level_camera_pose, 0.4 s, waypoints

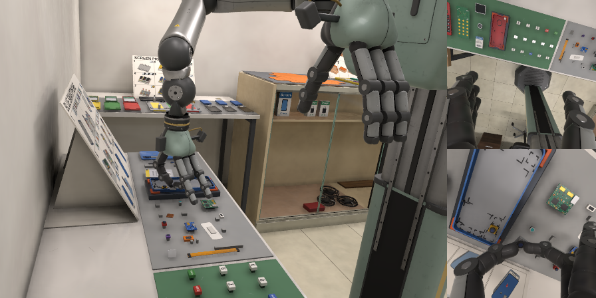R -90 373 840, -1 100 -2, 79 0 -62, 6, tips 0 -13 129, 23 95 136, 0 10 131, -23 90 139. L 163 92 482, 0 100 0, -45 0 90, 126, tips 0 76 145, 23 -74 147, 0 -74 147, -23 -74 147. Base. Camera 1282, 3 30 95, 100 -9 0
R477593460499600498579500438006t500500500i500500500m500500500r500500500 L541523370500600500455500590126t500500500i500500500m500500500r500500500 B500500500

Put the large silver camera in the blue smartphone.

R468594468497600499547500412000t500504498i500498502m500494497r500503498
